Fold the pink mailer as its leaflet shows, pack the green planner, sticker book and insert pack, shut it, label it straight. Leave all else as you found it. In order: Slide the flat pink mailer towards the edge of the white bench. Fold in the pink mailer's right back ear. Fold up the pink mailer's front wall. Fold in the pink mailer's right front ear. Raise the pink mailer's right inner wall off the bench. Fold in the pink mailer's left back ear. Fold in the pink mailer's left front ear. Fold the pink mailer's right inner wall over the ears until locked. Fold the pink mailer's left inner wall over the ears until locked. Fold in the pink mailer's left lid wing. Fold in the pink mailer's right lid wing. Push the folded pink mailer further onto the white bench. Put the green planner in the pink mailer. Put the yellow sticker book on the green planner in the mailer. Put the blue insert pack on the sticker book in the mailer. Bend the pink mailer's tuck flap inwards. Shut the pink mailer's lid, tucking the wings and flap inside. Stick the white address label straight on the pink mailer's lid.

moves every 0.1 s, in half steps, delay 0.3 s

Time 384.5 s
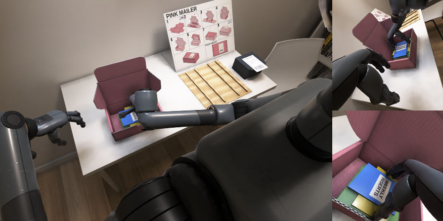C554 R468666368498600500459499591095t517492623i529602625m506605625r483601621e568633346 L417641329507599512448514416065t516494623i527412625m506412624r487460566e445618233

R503448497505500502500m500499500
R508432492508500503500m500496500
R524430479503500501500
R541436465497498497500m500497500
R546454465496490495500e521506504
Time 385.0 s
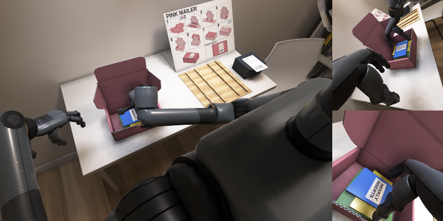C554 R468657368497600503460496591095t517492623i529602625m506605625r483601621e568633346 L417641329507599512448514416065t516494623i527412625m506412624r487460566e445618233

R536472473498480496500e529500522
R526488484503472497500e537496530
R518498496506468498500e540496526
R515502500506464499500e541498524
R514502498508464499500e543498523
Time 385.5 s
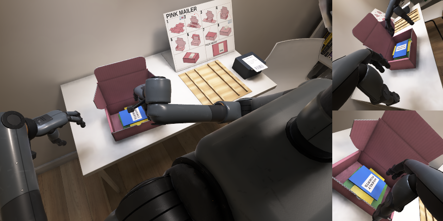C554 R478644360498600502450497587093t517492623i529602625m506602625r483601621e572634348 L417641329507599512448514416065t516494623i527412625m506412624r487460566e445618233

R514502498509464500500
R515502500507464501500
R517502499508464499500
R515502500508466499500
R514502498506464499500
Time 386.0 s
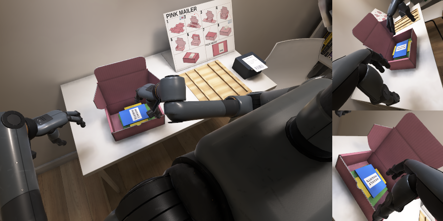C554 R482645360498600509425492565093t517492623i529602625m506602625r483601621e583633354 L417641329507599512448514416065t516494623i527412625m506412624r487460566e445618233

R514502498507464501500
R513500499507470501500
R511502500506478499500
R505500502504488498500
R500500500500494500500
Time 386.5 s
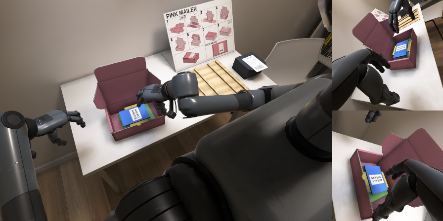C554 R486646359494599515407489536093t517492623i529602625m506602625r483601621e594630359 L417641329507599512448514416065t516494623i527412625m506412624r487460566e445618233

R500500500
hold
hold
hold
Rt500505500i500496500m500496500r500496500 L511484506500492500500t500494500i500504500m500504500
